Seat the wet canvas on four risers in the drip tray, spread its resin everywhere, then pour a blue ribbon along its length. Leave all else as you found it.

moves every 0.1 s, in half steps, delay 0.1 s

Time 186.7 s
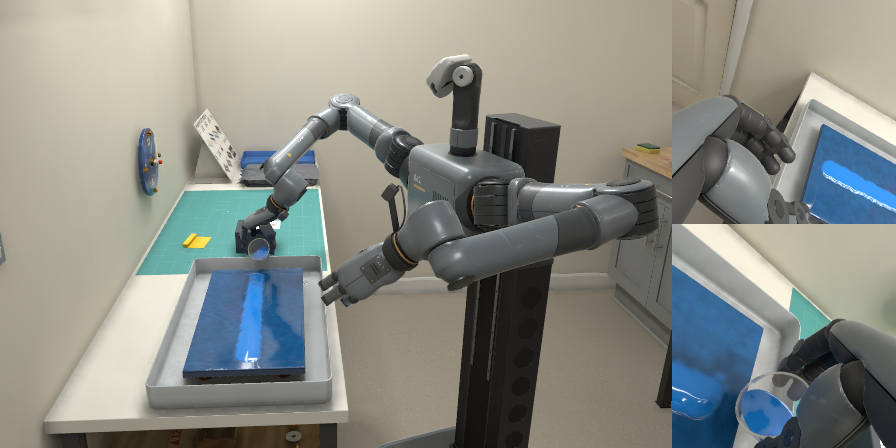C520 R445665650501599513402498518047t516508624i526573625m506571625r487542557e507579711 L502617495473557578576463553036t517480623i526427625m506427625r487459566e620582492

R500500500
hold
hold
hold
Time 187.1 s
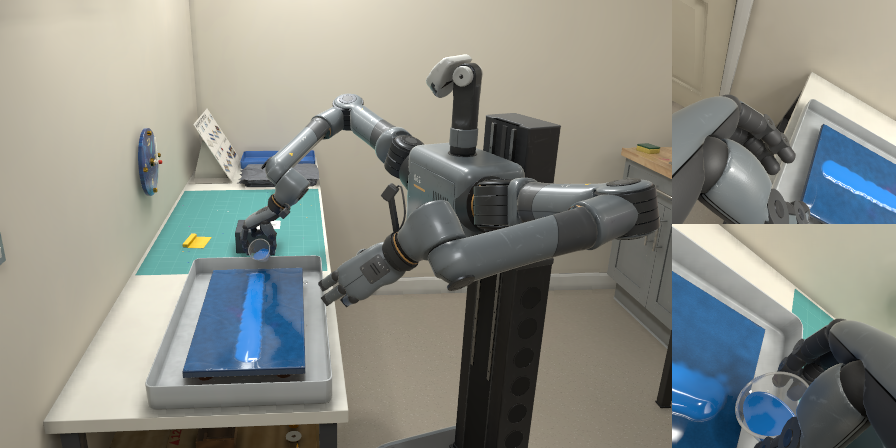C520 R445665651500600509402498518047t516508624i526573625m506571625r487542557e509579713 L502617495473557578576463553036t517480623i526427625m506427625r487459566e620582492

hold
R500498500
hold
hold
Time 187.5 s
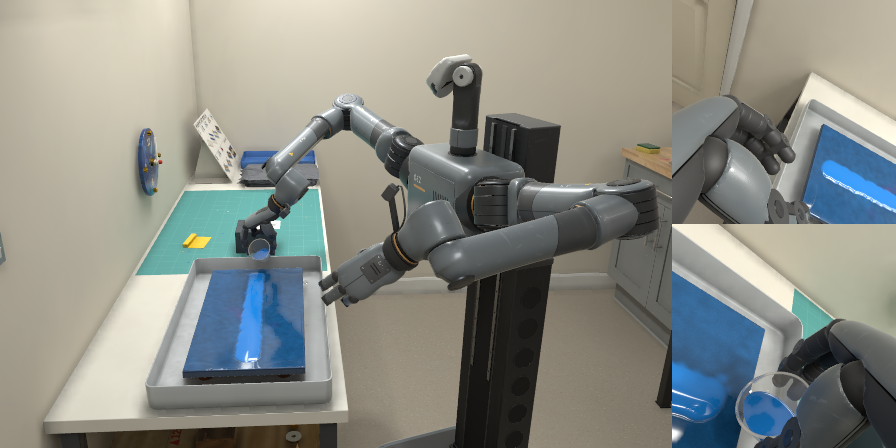C520 R445665651500600509402498518047t516508624i526573625m506571625r487542557e509579713 L502617495473557578576463553036t517480623i526427625m506427625r487459566e620582492

hold
hold
hold
hold
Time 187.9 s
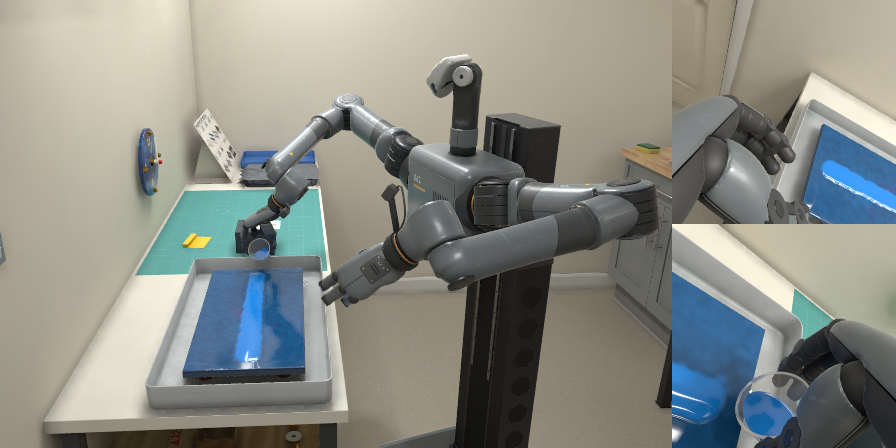C520 R445665650500600509402498518047t516508624i526573625m506571625r487542557e509579713 L502617495473557578576463553036t517480623i526427625m506427625r487459566e620582492

hold
hold
R500498500494500501500
R502496502488500503500
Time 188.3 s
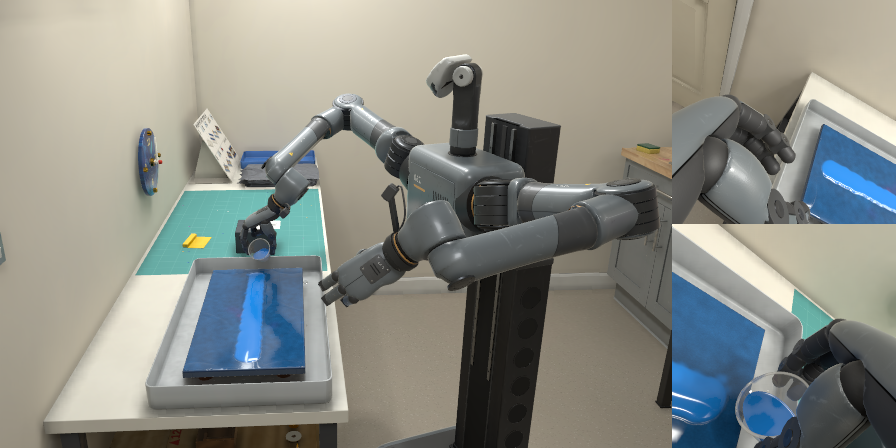C520 R445665650500600509402498518047t516508624i526573625m506571625r487542557e509579713 L502617495473557578576463553036t517480623i526427625m506427625r487459566e620582492

R502494504482500504500
R503492506474500505500
R501492506469500507500
R501492506467502508500
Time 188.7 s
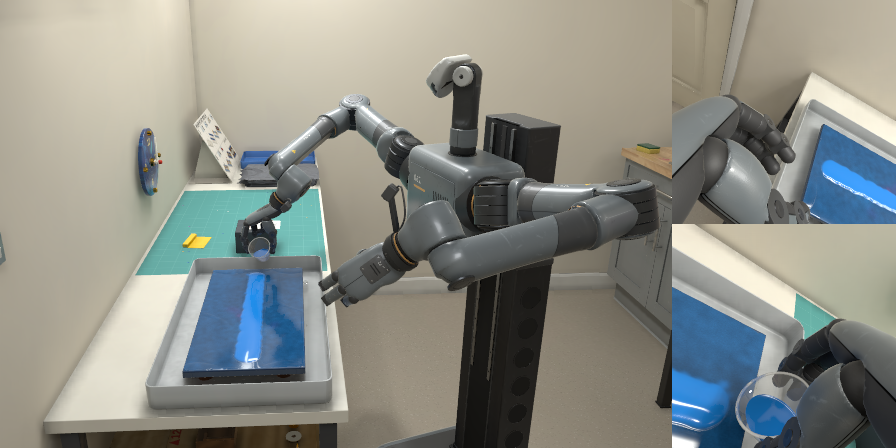C520 R445664650497600496402498518047t516508624i526573625m506571625r487542557e516580717 L502617495473557578576463553036t517480623i526427625m506427625r487459566e620582492

R501488506467504508500
R499484508471506509500
R493480513479514510500
R488478519485522510500
